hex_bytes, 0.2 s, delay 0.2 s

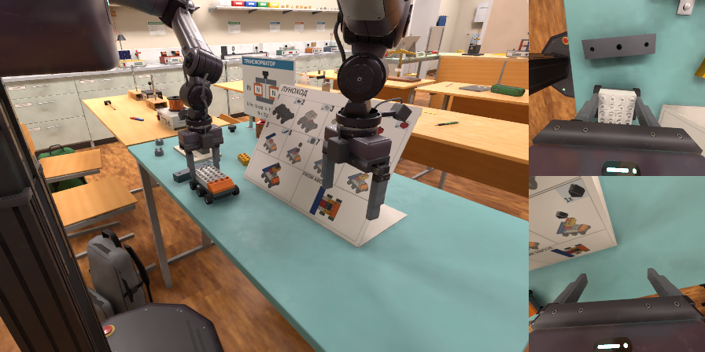R 147 269 464, 0 100 0, 44 0 -90, 110. L -177 350 767, 0 100 0, 81 0 58, 63. Base. Camera 402, -1 44 90, 100 2 0

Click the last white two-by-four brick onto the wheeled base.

8057FF8028008008000008048057BB800800800843800800800
